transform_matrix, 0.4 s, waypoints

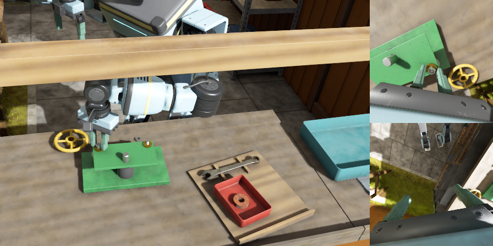R 347 -112 1124, 0 0 -100, 0 100 0, 110. L 559 260 968, 1 -1 -100, 27 -96 1, 27. Base. Camera 1189 995 1848, -64 -44 -63, -62 78 10
right matrix: -1.000 0.000 -0.003 0.347 0.000 1.000 0.002 -0.112 0.003 0.002 -1.000 1.124; gripper: 0.110
left matrix: 0.963 0.269 0.009 0.559 0.269 -0.963 -0.006 0.260 0.007 0.008 -1.000 0.968; gripper: 0.027
base: 0.000 0.000 0.000

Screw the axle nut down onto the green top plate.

left matrix: 0.339 0.941 0.010 0.558 0.941 -0.339 -0.004 0.260 0.000 0.011 -1.000 0.968
